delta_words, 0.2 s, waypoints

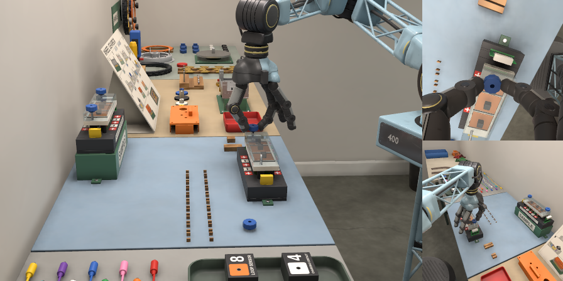R 112 435 1298, 0 100 1, 95 0 31, 22, tips 0 -24 176, 30 100 175, 0 21 178, -30 95 176. Camera 558, 0 35 94, 100 0 0

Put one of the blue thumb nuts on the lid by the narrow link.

R down 3 cw 36 close 15t500512496i500500500m500484493r500500500
